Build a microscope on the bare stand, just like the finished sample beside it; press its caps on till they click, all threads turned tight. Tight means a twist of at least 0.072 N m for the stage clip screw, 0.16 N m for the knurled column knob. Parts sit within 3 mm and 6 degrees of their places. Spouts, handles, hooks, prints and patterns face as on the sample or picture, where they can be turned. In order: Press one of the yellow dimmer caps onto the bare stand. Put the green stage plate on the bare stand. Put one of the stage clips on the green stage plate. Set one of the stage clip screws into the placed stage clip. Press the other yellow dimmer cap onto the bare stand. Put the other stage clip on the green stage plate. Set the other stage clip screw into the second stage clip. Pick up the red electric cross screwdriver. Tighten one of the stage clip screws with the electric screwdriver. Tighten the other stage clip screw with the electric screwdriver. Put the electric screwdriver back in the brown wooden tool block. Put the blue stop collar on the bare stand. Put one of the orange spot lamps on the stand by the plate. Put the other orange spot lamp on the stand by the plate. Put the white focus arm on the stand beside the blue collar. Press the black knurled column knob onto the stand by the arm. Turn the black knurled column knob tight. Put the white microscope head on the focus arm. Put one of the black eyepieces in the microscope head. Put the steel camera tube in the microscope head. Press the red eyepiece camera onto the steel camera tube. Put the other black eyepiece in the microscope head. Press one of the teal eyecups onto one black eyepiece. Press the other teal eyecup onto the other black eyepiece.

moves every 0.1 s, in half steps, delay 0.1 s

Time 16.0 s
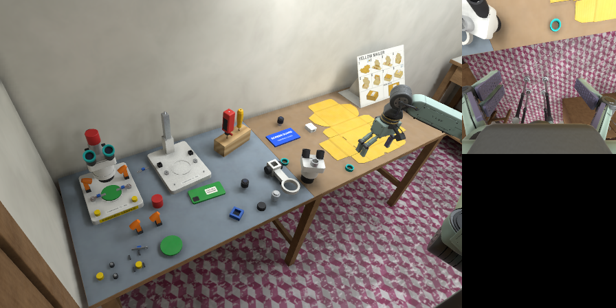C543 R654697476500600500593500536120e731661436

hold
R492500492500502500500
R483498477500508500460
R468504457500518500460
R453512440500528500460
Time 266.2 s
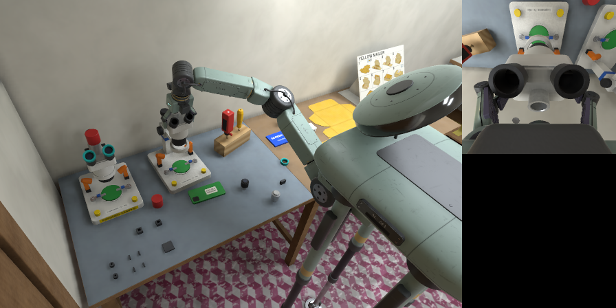C543 R459686492485596523417500445096e553657490

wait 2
R502498500
R502504500
R502508500
R502508500
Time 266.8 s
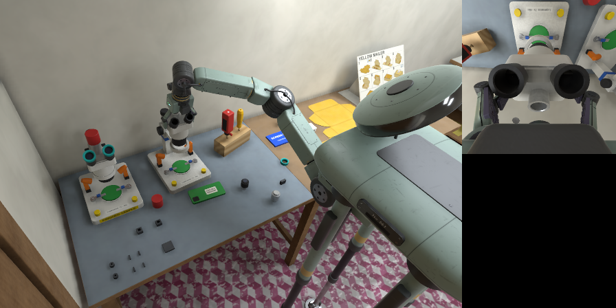C543 R459687492485596523417500444096e553657491

R502506500
R502506500
R500506500
R500506498
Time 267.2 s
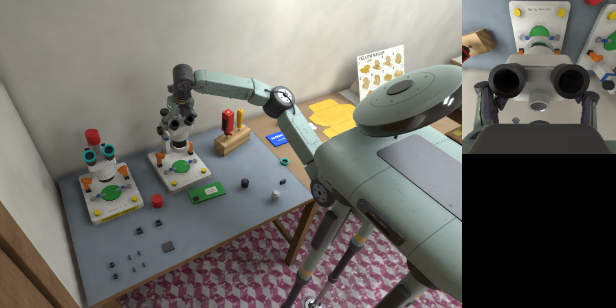C543 R460690492485596523417500444096e554659492

R500506498
R502506498
R502502498
hold
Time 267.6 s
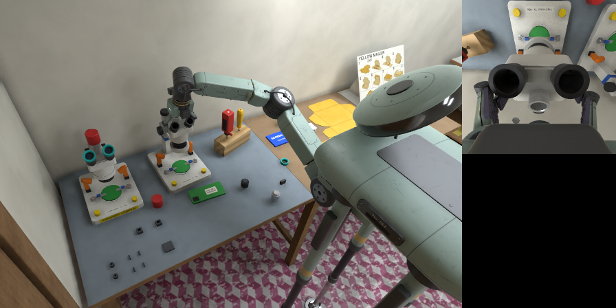C543 R459692492485596523417500444096e554659492

hold
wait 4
R502506498
R502520498
R500530500
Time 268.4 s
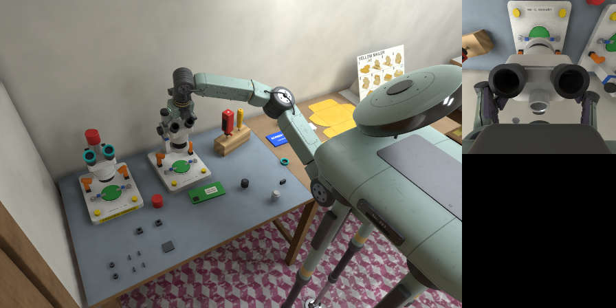C543 R459693492485596524417500444096e554660493

R500528500
R502522500498500500500
R502516498
R502508498
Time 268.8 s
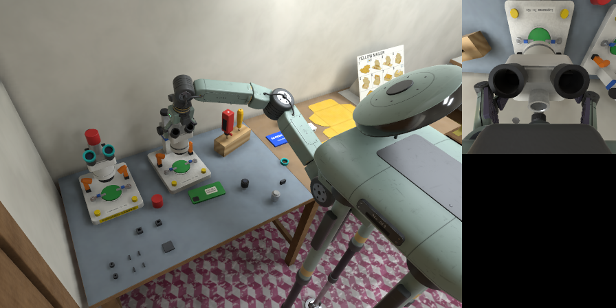C543 R459700492485596523417500444096e555663495

hold
hold
R502496498
R502498500500500500512
hold
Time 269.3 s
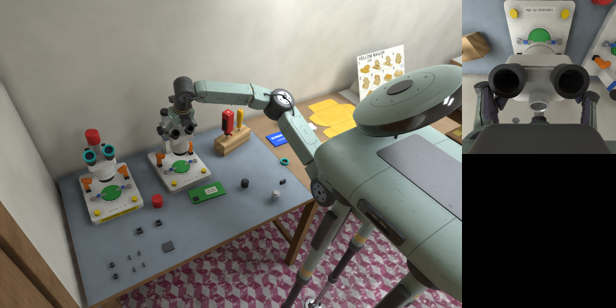C543 R459701492485596523417500444096e555663495

R502498500
hold
hold
hold
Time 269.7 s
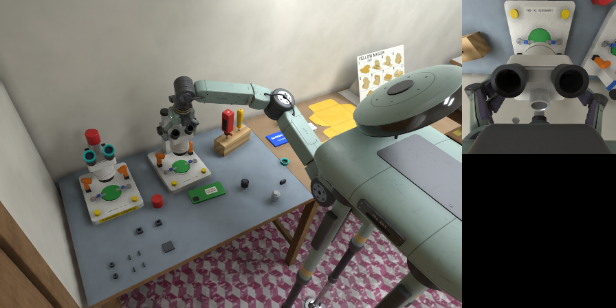C543 R460700492484596523417500444108e555663495

hold
hold
R500502500
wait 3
R502480496
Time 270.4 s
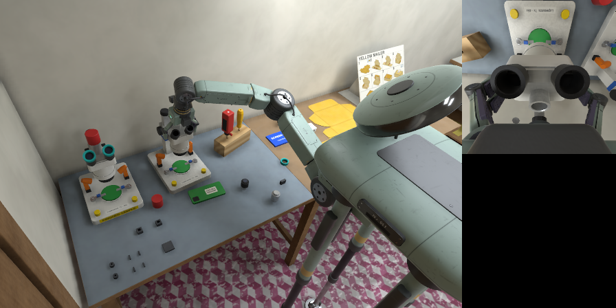C543 R460701492485596523417500444108e555663495

R506460490
R509440484
R515434487500500500460
R532430507498498500460
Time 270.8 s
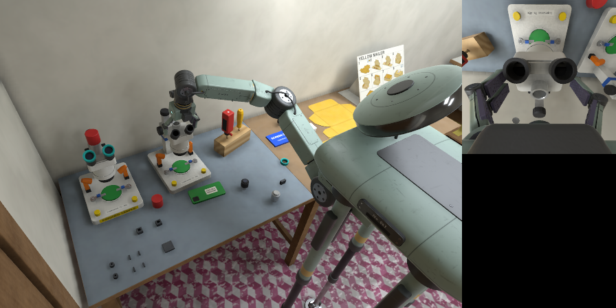C543 R461692490484596523417500444108e555660494

R553434532496496498460
R574454555496494496460
R583482566494494496460
R593500574494494496468e584516544
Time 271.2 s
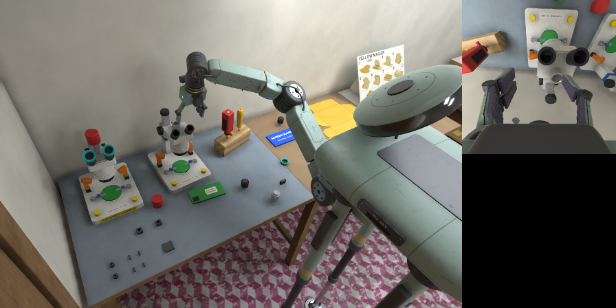C543 R475680500485597520419500441075e568655497

R593508572494494496500
R595514570496494496500
R595518566496494496500
R593522566494494496500
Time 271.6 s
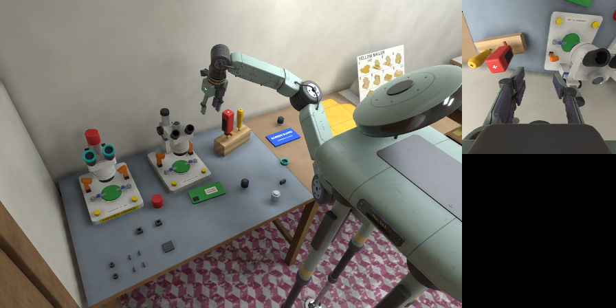C543 R492682513486598517421500438052e581658503

R591524566494494494500
R595526568494494494500
R591526564496494496500
R591528564496494496500e570534511
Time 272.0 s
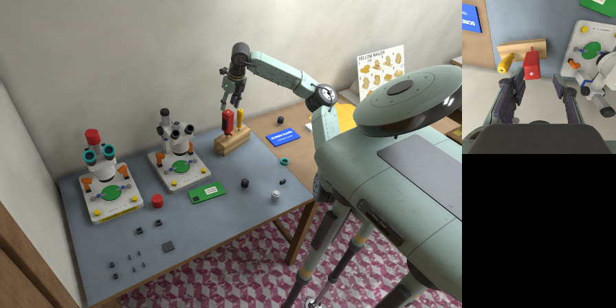C543 R512687527489599512424499435052e599663508

R593532566496494496500e572520501
R591534564496494494500e570504493
R593534566496494494500e566508491
R589534564496494496500
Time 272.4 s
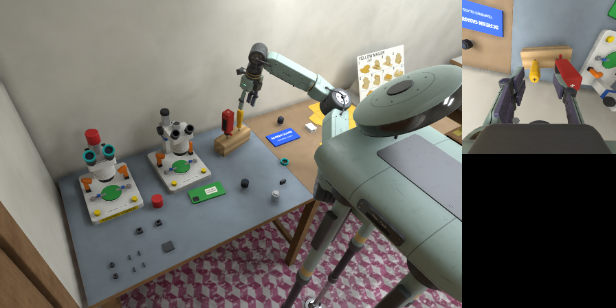C543 R533695542491599509428500431052e617668508

R589540568496494496500e552516492
R585540566496494496500e547500486
R587542566496494494500
R585544566496494496500
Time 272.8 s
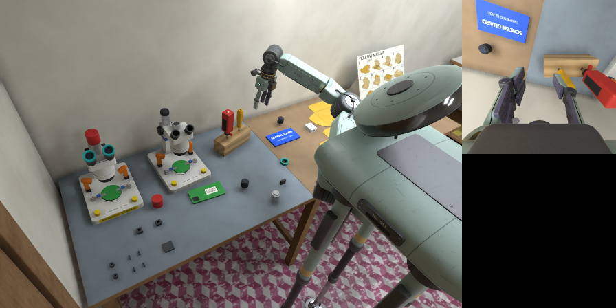C543 R552703556494600505431500428052e627670506

R583548568496494496500
R583552570496494496500
R579554570498494494500
R573558569498494494500
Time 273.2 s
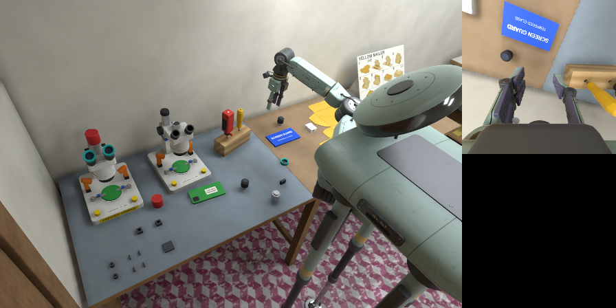C543 R567712568496600502434499425052e631675506

R569566567498494494500
R557572561498496496500
R548576554500496498500
R526564535500498498500
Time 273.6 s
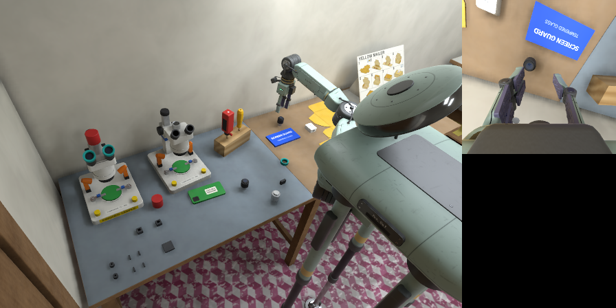C543 R580726582499600500437499423052e630681508

R511550519
R500524506
hold
hold
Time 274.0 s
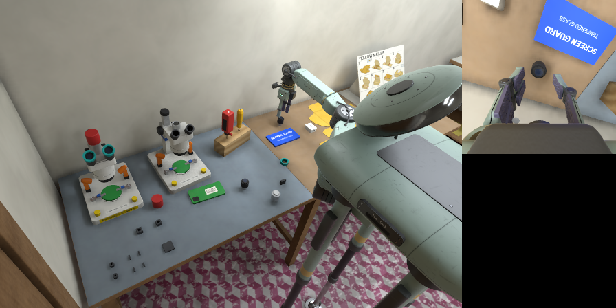C543 R583735585500600500437500422052e629686509

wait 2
R500516500
R502534498
R502546498
R500546500500500500460
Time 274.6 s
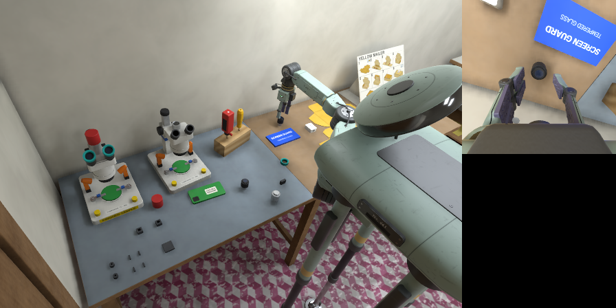C543 R583738585500600500437500422052e630688509

R498538500500500500460
R500528500500500500460
R500514500500500500460
R500506500500500500462
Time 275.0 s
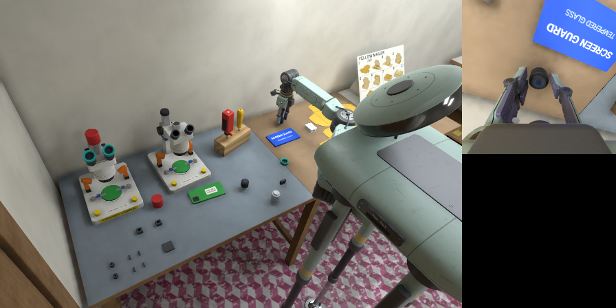C543 R583746585500600500437500422038e631692509

hold
hold
R498484498
R496462494502498502500
